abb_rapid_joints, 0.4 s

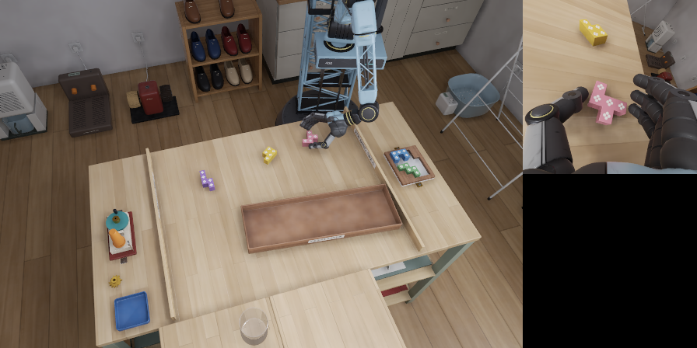R joints 8 37 16 116 106 -69 38, 649 -176 884, 2 -82 -57, -93 -23 30, 74, tips 0 -50 176, 30 47 178, 0 47 178, -30 48 178. Torso joints 397. Base. Camera 1806 -381 2241, -57 -1 -82, -2 100 0
MoveAbsJ [7.8,36.5,15.8,115.6,105.7,-69.5,38.4], vmax, fine, tool0;
g_MoveTo 73.9;
Set_thumb [0.0,-49.9,175.8];
Set_index [30.3,47.2,177.7];
Set_middle [0.0,47.2,177.7];
Set_ring [-30.3,47.8,178.2];
Set_torso [396.9];
Set_base [0.0,0.0,0.0];

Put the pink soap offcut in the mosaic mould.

MoveAbsJ [7.8,36.7,15.7,115.6,105.6,-69.4,38.6], vmax, fine, tool0;
g_MoveTo 60.9;
Set_thumb [0.0,-41.8,175.8];
Set_index [30.3,40.3,177.8];
Set_middle [0.0,40.3,177.7];
Set_ring [-30.3,40.5,178.2];
